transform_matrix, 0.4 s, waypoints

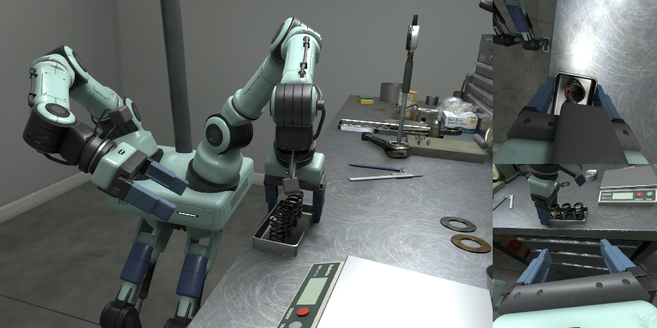R 387 251 67, -24 84 -48, 96 27 0, 94. L 246 430 19, -34 0 -94, 1 100 0, 75. Camera 946 559 337, -90 -29 -31, -32 95 4
right matrix: -0.132 0.962 -0.239 0.387 0.465 0.273 0.842 0.251 0.875 0.000 -0.484 0.067; gripper: 0.094
left matrix: -0.939 0.014 -0.344 0.246 0.014 1.000 0.003 0.430 0.344 -0.002 -0.939 0.019; gripper: 0.075

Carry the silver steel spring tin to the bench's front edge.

left matrix: -0.939 -0.006 -0.344 0.246 -0.005 1.000 -0.004 0.430 0.344 -0.002 -0.939 0.018; gripper: 0.094
